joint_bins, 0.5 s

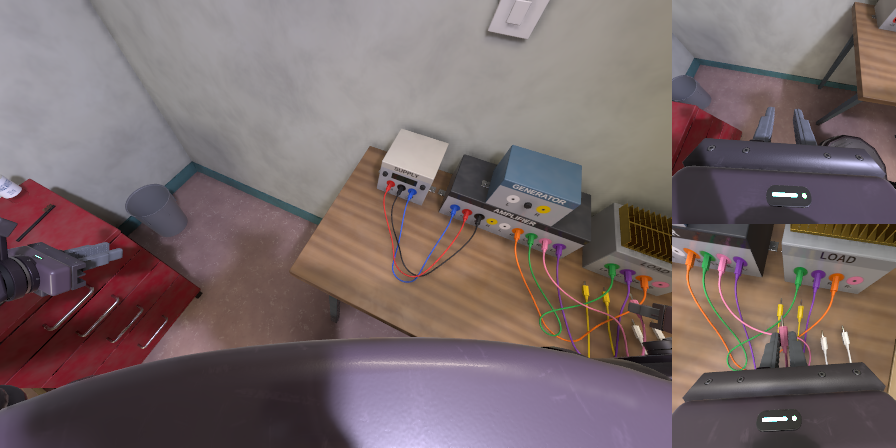R joints 2 117 -88 96 26 12 113, 224 -673 898, 49 -12 -87, -25 -97 0, 12. L joints 43 119 -84 119 -4 19 75, 383 454 987, 65 -31 -70, -43 -90 1, 27. Torso joints 780. Base. Camera 120 -4 1476, 53 -3 -85, -6 -100 0

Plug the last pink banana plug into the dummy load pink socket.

140 105 131 79 103 132 174 0 128 128 128 128 128 128 128 62 128 128 128 128
